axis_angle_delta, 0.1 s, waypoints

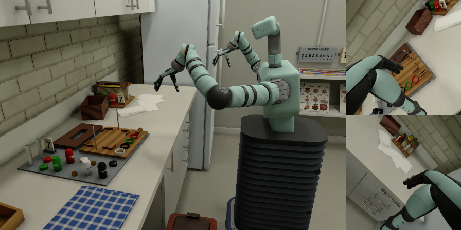R 327 -395 265, 0 0 -100, 100 0 0, 81, tips 13 -10 103, 18 89 104, 3 90 105. L 558 215 266, 0 0 -100, -100 0 0, 81, tips 13 10 103, 18 -89 104, 3 -90 105. Base. Camera 275 1415 640, 19 -90 -38, -98 -21 -1

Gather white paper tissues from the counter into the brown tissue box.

right position: -0.1 0.2 0.1; rotation: -0.85 -0.52 -0.10 0.2; thumb: 0.0 0.0 0.0
left position: 0.0 0.1 0.0; rotation: -0.84 -0.53 -0.06 0.2
base: 0.3 -0.4 -0.2
